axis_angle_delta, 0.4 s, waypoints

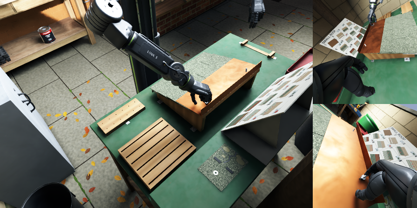R 556 -189 962, 19 1 -98, 63 77 13, 27, tips 12 13 104, 11 70 105, 5 36 62, -8 34 56, -18 33 50. L 409 338 1036, 0 0 -100, -71 70 0, 45, tips 12 -10 105, 20 -68 105, 5 -68 105, -8 -34 55, -17 -33 50. Base. Camera 898 -661 1625, -53 37 -76, 64 76 -8

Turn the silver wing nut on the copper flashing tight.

right position: 0.7 -1.0 0.1; rotation: -0.14 -0.12 -0.98 0.8; gripper: 1.1; thumb: 0.0 0.0 0.0; index: 0.1 -1.7 -0.2; middle: 0.0 0.0 -0.1; ring: 0.0 0.0 -0.1; little: 0.0 0.0 0.0
left position: 0.0 -0.2 0.0; rotation: 0.99 0.12 0.02 0.1; gripper: 4.5; thumb: 0.0 -0.1 0.0; index: 0.0 0.1 0.0; middle: 0.0 0.0 0.0; ring: 0.0 0.0 0.0; little: 0.0 0.0 0.0
base: 0.0 0.0 0.0
